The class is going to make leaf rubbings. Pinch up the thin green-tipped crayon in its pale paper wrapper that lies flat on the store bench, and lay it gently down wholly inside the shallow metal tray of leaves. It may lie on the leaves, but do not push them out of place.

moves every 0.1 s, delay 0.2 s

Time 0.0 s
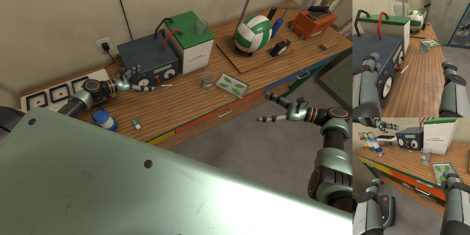C565 R600652335418537542548508587126t500425646i512574647m488574647e602607250 L460646371579531554557499418126t500575645i512426647m488426647e390605266

R500499499 L500499499
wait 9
L503499498501500504500
L507498496501500508500
L511496495501501513500
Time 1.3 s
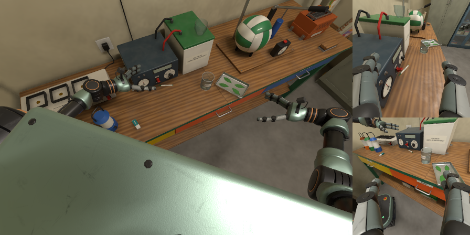C565 R600652335418537542548508587126t500425646i512574647m488574647e602607250 L461646370578532554557500418126t500575645i512426647m488426647e390605266

L514496495502502516500
L516496497502502518500
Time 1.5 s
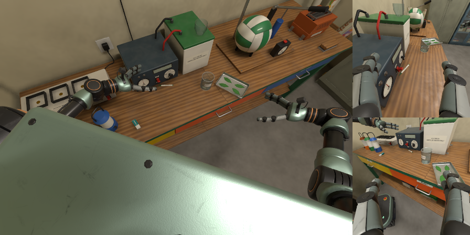C565 R600652335418537542548508587126t500425646i512574647m488574647e602607250 L462646370576536554556504418126t500575645i512426647m488426647e390605266

L517497497502502519500
L516497498501502519500
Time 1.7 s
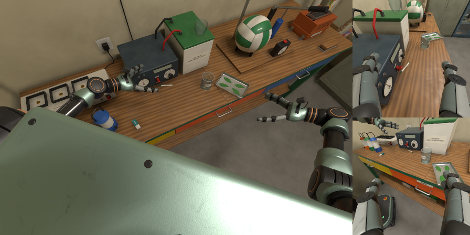C565 R600652335418537542548508587126t500425646i512574647m488574647e602607250 L465645369572544553554512417126t500575645i512426647m488426647e391607266

L515498498501503519500
L514498499501503519500
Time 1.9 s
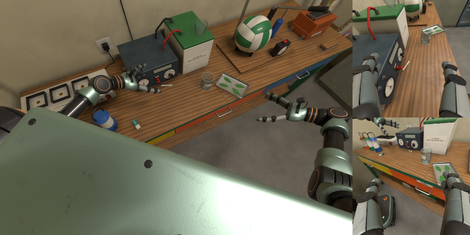C565 R600652335418537542548508587126t500425646i512574647m488574647e602607250 L469645369567553553551519416126t500575645i512426647m488426647e395610267

L514498499500504519500
L515498500500504519500
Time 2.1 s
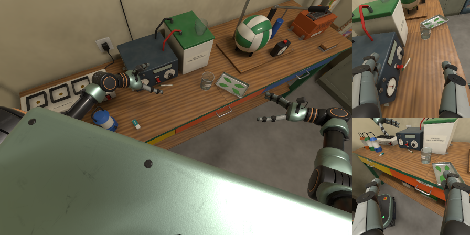C565 R600652335418537542548508587126t500425646i512574647m488574647e602607250 L471645369560561552546526415126t500575645i512426647m488426647e401614268

L515499500499505519500
L515500500498505519500
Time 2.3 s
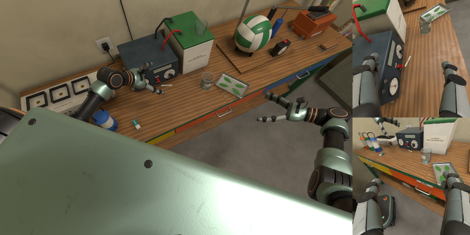C565 R600652335418537542548508587126t500425646i512574647m488574647e602607250 L474645369553569550540532414126t500575645i512426647m488426647e410618270

L515500500498506519500
L515500501498506519500
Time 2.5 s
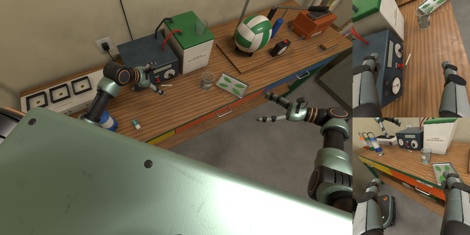C565 R600652335418537542548508587126t500425646i512574647m488574647e602607250 L477645369545575548532536413126t500575645i512426647m488426647e420622272

L514500501497506518500
L511500500497505514500
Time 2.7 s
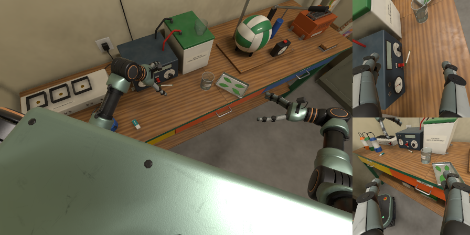C565 R600652335418537542548508587126t500425646i512574647m488574647e602607250 L480646369537581545524539411126t500575645i512426647m488426647e432625274

L509500500497504511500
L504500499499503506500
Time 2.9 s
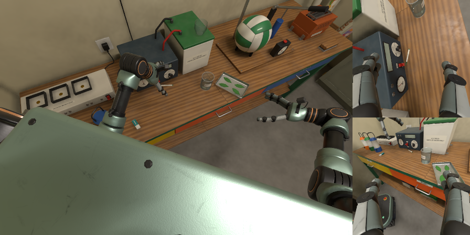C565 R600652335418537542548508587126t500425646i512574647m488574647e602607250 L483646369528586542515539409126t500575645i512426647m488426647e442625276

hold
hold
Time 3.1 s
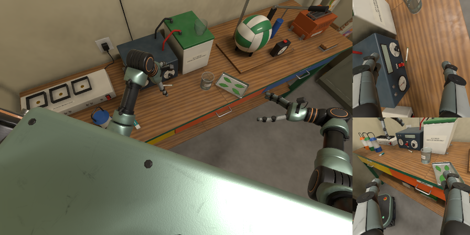C565 R600652335417537542548508587126t500425646i512574647m488574647e602607250 L484646370524589539510538408126t500575645i512426647m488426647e447625277

L499499499500499500500
hold
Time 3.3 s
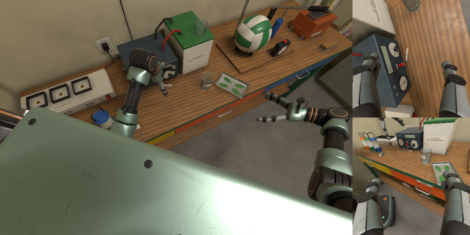C565 R600652335417537542548508587126t500425646i512574647m488574647e602607250 L484646369523589539509538408126t500575645i512426647m488426647e447625277

hold
hold
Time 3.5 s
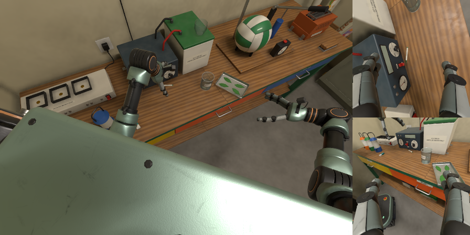C565 R600652335417537542548508587126t500425646i512574647m488574647e602607250 L484646369523589540510538408126t500575645i512426647m488426647e448625277

hold
L498499499
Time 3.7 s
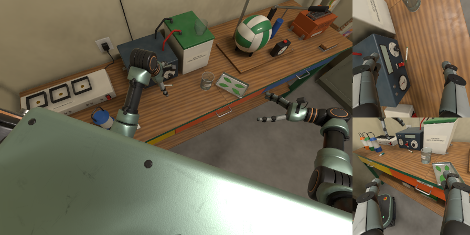C565 R600652335417537542548508587126t500425646i512574647m488574647e602607250 L484646369523589539510538408126t500575645i512426647m488426647e447625277

L498498499
hold
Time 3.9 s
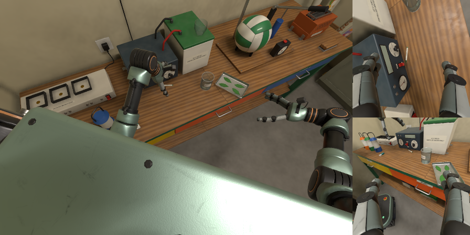C565 R600652335417537542548508587126t500425646i512574647m488574647e602607250 L484646369523589540510538408126t500575645i512426647m488426647e447625277

L499499499
hold
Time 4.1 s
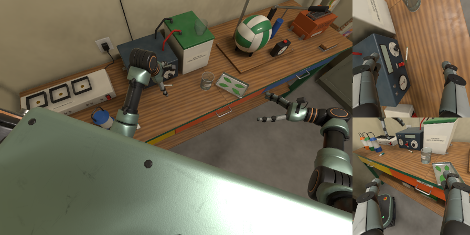C565 R600652335417537542548508587126t500425646i512574647m488574647e602607250 L484646369523589540510538408126t500575645i512426647m488426647e447625277

hold
R499500499 L499500499
R499505499e500506501 L499505499e500506502
R499512499e500514501 L499513499e500514502
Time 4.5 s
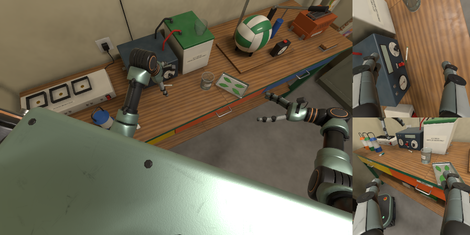C565 R600652335417537542548508587126t500425646i512574647m488574647e602607250 L484646369523589540510538408126t500575645i512426647m488426647e447625277

R499520499e500521501 L499521499e500521502
R499525499e500521503 L499525500e500523501
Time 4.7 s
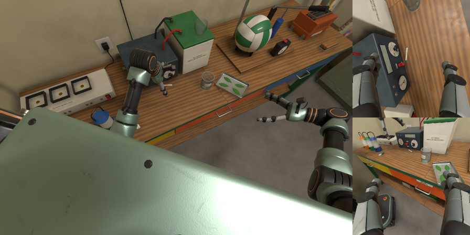C565 R600652335418537542548508587126t500425646i512574647m488574647e602607250 L484646369523589540510538408126t500575645i512426647m488426647e447625277

R499527499e499521505 L499527499e500523500
R499525499e500520504 L499525499e500522500
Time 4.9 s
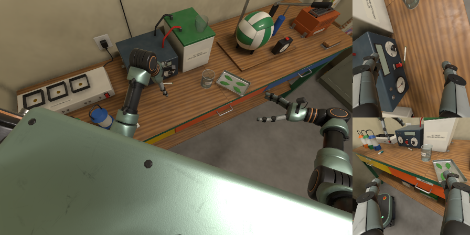C565 R600653335417537542548508587126t500425646i512574647m488574647e602607250 L484647369523589539510538408126t500575645i512426647m488426647e447625276

R499521499e500520502 L499521499e500521501
R499520499e500521501 L499521499e500522502
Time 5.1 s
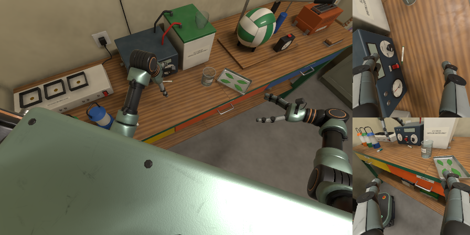C565 R600654335417537542548508587126t500425646i512574647m488574647e602605251 L484648369523589539510538408126t500575645i512426647m488426647e447624276

R499519499e500521501 L500520499e501521502
R499520499e500521502 L500521499e501522502
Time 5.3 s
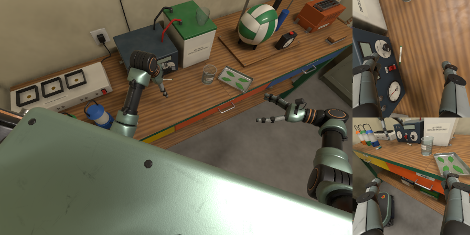C565 R600654335417537542548508587126t500425646i512574647m488574647e602605251 L484648369523589539510538408126t500575645i512426647m488426647e447624276

R499520499e500521501 L499520500e500521502
R499521499e500521502 L499520500e500522502
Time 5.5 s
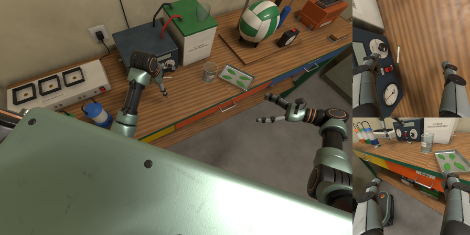C565 R600654335417537542548508587126t500425646i512574647m488574647e602607251 L484648369523589539510538408126t500575645i512426647m488426647e447625276

R499517499e500522500 L499517499e501521503
R499510499e501519498 L500511499e501518504
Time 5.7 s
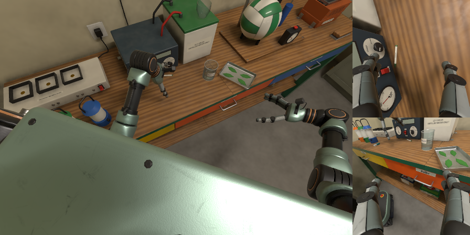C565 R600654335417537542548508587126t500425646i512574647m488574647e601607251 L484648369523589540510538408126t500575645i512426647m488426647e447625276

hold
hold
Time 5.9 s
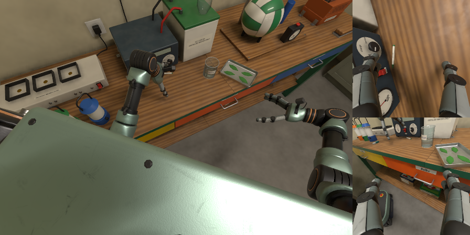C565 R600653335417537542548508587126t500425646i512574647m488574647e602607250 L484646369523589540510538408126t500575645i512426647m488426647e447625276

L499499499
hold
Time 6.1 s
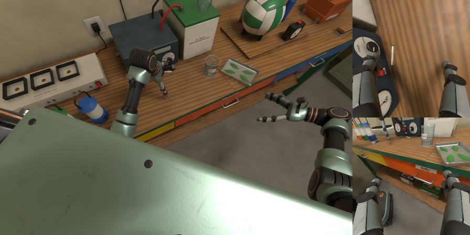C565 R600652335417537542548508587126t500425646i512574647m488574647e602607249 L484646369523589540510538408126t500575645i512426647m488426647e447625277

hold
L499503502496500503500
L500506505492500505500
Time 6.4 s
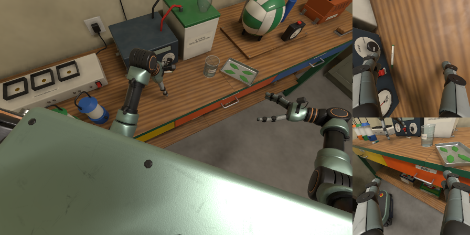C565 R600652335417537542548508587126t500425646i512574647m488574647e602607250 L484646369523589540510538408126t500575645i512426647m488426647e447625277

L501509509489500507500
L500511509487500509500
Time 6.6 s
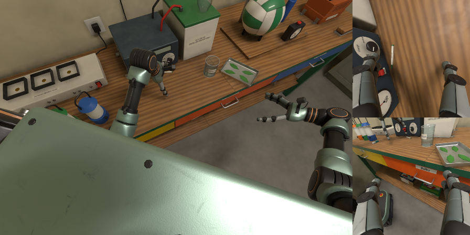C565 R600652335417537542548508587126t500425646i512574647m488574647e602607250 L484647370520591536509535407126t500575645i512426647m488426647e449624280

L500511509486500509500
L500511509486501509500
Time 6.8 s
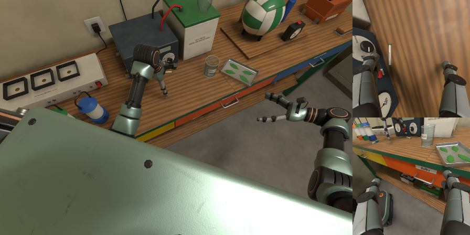C565 R600652335418537542548508587126t500425646i512574647m488574647e602607250 L484650372514596526507525404126t500575645i512426647m488426647e452622286

L500510510486501509500
L500509510487500509500
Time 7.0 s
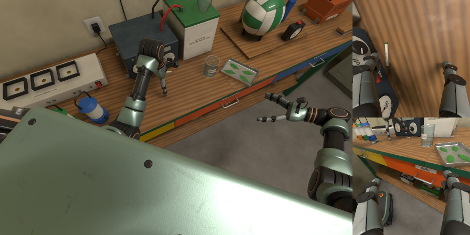C565 R600652335417537542548508587126t500425646i512574647m488574647e602607249 L484652373509598518506518402126t500575645i512426647m488426647e455619292

L500507508489500508500
L499505505492500506500
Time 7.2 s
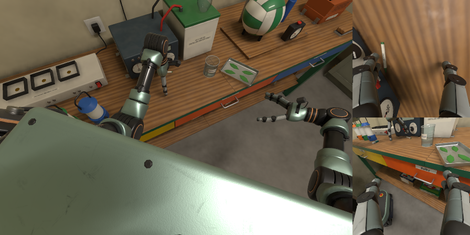C565 R600652335418537542548508587126t500425646i512574647m488574647e602607249 L484654375503600508504508400126t500575645i512426647m488426647e459615299

L499501503
hold
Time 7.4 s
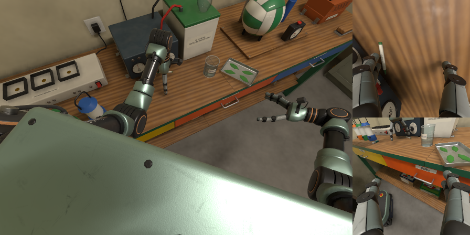C565 R600652335418537542548508587126t500425646i512574647m488574647e602607249 L484656377498600501504501400126t500575645i512426647m488426647e460612303

L499499499
hold
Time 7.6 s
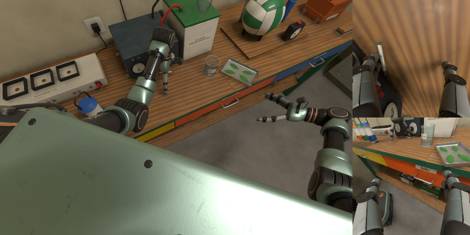C565 R600652335417537542548508587126t500425646i512574647m488574647e602607249 L484656377496600499504499400126t500575645i512426647m488426647e461611303

hold
L500501501
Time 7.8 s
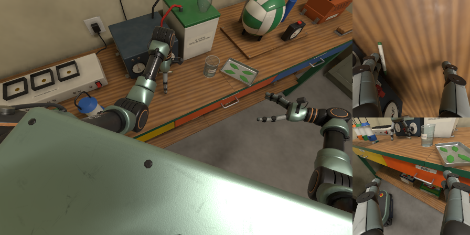C565 R600652335417537542548508587126t500425646i512574647m488574647e602607249 L484656377496600499504499400126t500575645i512426647m488426647e461611303

L499503502
L499503503
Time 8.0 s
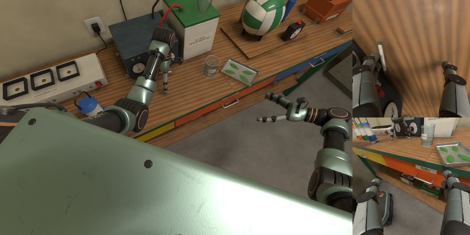C565 R600652335417537542548508587126t500425646i512574647m488574647e602607249 L484656378496600499504499400126t500575645i512426647m488426647e461611304

L499503503
L499503503
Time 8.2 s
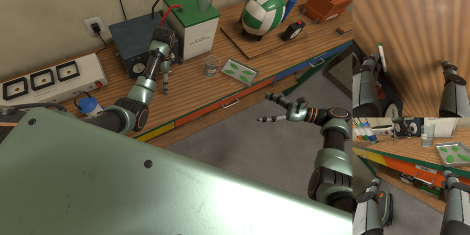C565 R600652335417537542548508587126t500425646i512574647m488574647e602607249 L484657378496600499504499400126t500575645i512426647m488426647e461611304

L499504503
L499504503
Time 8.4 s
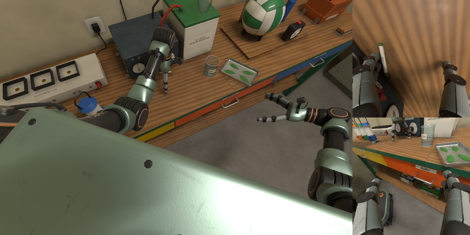C565 R600652335417537542548508587126t500425646i512574647m488574647e602607249 L484658379496600499504499400126t500575645i512426647m488426647e461610305

L499504502
L499504501
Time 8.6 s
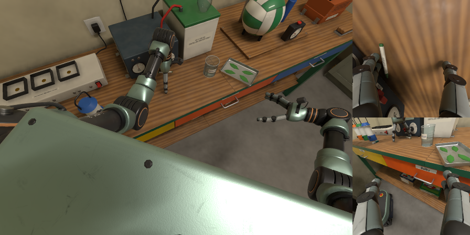C565 R600652335417537542548508587126t500425646i512574647m488574647e602607249 L484659380496600499504499400126t500575645i512426647m488426647e461610305

L499504500
L499503499
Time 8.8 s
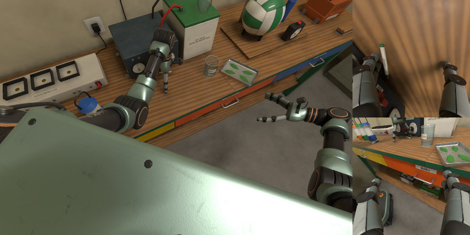C565 R600652335417537542548508587126t500425646i512574647m488574647e602607249 L484660380496600499504499400126t500575645i512426647m488426647e461610305

L499504498
L499499499
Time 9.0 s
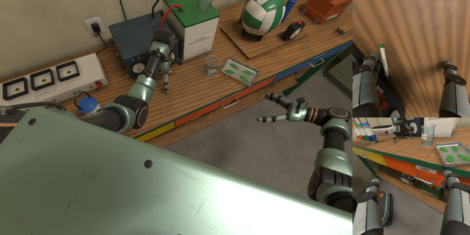C565 R600652335417537542548508587126t500425646i512574647m488574647e602607249 L484661380497600499504500400126t500575645i512426646m488426647e461610305

hold
hold
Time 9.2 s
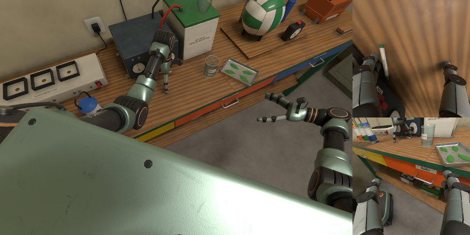C565 R600652335417537542548508587126t500425646i512574647m488574647e602607250 L484660381497600500504500400126t500575645i512426646m488426646e461610306

hold
hold
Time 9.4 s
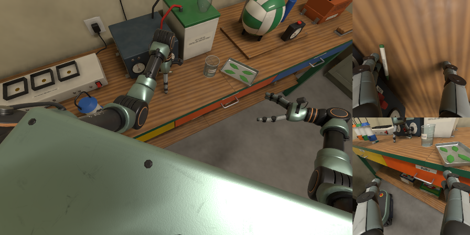C565 R600652335417537542548508587126t500425646i512574647m488574647e602607249 L484660380497600499504499400126t500575645i512426646m488426646e461610305

hold
L499499497
L499498495
L499498492499499500500i500501501
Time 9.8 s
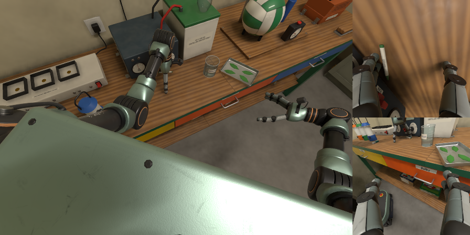C565 R600652335417537542548508587126t500425646i512574647m488574647e602607249 L484660380496600499504499400126t500575645i512425646m488426646e461610305

L499499490
L500499487i500501500
